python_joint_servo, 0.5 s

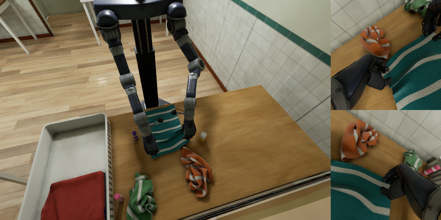R joints -9 49 4 33 3 -46 7, 696 -90 846, -4 18 -98, 100 0 -4, 16, tips 15 32 123, 21 62 125, 4 64 125, -12 65 122, -28 66 109. L joints 17 52 -65 47 41 -50 32, 648 106 846, -14 -17 -97, -99 0 14, 19, tips 15 -31 124, 21 -64 125, 4 -65 125, -12 -63 121, -27 -65 109. Torso joints 670. Base. Camera 1058 -117 1733, -58 14 -80, 26 97 -1
right.servo_j([-0.155, 0.847, 0.067, 0.581, 0.053, -0.799, 0.127])
right.gripper.move(0.016)
right.move_thumb(0.015, 0.032, 0.123)
right.move_index(0.021, 0.062, 0.125)
right.move_middle(0.004, 0.064, 0.125)
right.move_ring(-0.012, 0.065, 0.122)
right.move_little(-0.028, 0.066, 0.109)
left.servo_j([0.298, 0.915, -1.133, 0.819, 0.710, -0.877, 0.554])
left.gripper.move(0.019)
left.move_thumb(0.015, -0.031, 0.124)
left.move_index(0.021, -0.064, 0.125)
left.move_middle(0.004, -0.065, 0.125)
left.move_ring(-0.012, -0.063, 0.121)
left.move_little(-0.027, -0.065, 0.109)
torso.move(0.670)
base.move(0.000, 0.000, 0.000)

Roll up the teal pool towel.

right.servo_j([-0.144, 0.960, 0.066, 0.309, 0.054, -0.602, 0.110])
right.gripper.move(0.019)
right.move_thumb(0.015, 0.029, 0.124)
right.move_index(0.021, 0.064, 0.125)
right.move_middle(0.004, 0.064, 0.126)
right.move_ring(-0.013, 0.065, 0.122)
left.servo_j([0.224, 0.911, -1.108, 0.658, 0.669, -0.644, 0.532])
left.gripper.move(0.020)
left.move_thumb(0.015, -0.030, 0.124)
left.move_middle(0.004, -0.064, 0.126)
left.move_ring(-0.012, -0.065, 0.121)
left.move_little(-0.027, -0.067, 0.109)
